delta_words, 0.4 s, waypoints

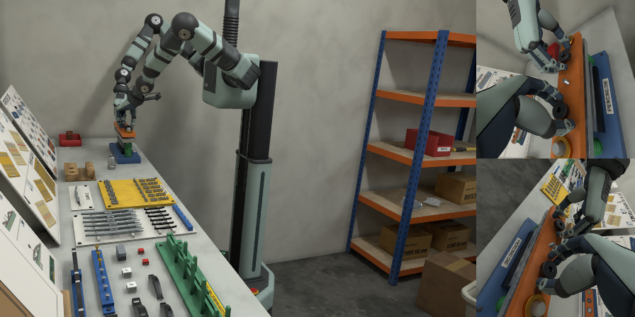R -462 330 1694, 0 100 0, 14 0 -99, 33, tips 13 17 104, 20 62 106, 5 62 106, -8 35 52. L -419 332 1601, 0 100 1, 88 0 -47, 32, tips 13 -17 105, 20 -62 106, 5 -62 106, -8 -33 53. Base. Camera 470, 2 26 97, 100 -8 0

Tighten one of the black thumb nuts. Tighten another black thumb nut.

R right 0 ccw 46 close 1t500500500i500500500m500500499r500499503 L left 3 up 1 away 1 ccw 45 close 1t500500500i499500500m500500500r499500501 B500500500
